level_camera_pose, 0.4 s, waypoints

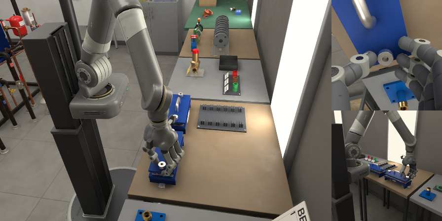R -50 698 662, 0 100 -1, 84 -1 -54, 33, tips 0 -29 176, 30 27 178, 0 27 178, -30 27 178. Base. Camera 1647, -3 58 82, 100 5 0
R487675415500600499584499446033t500500500i500500500m500500500r500500500 B500500500

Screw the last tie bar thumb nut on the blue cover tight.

R487675416500600499598500521025t500503500i500497500m500496500r500496500
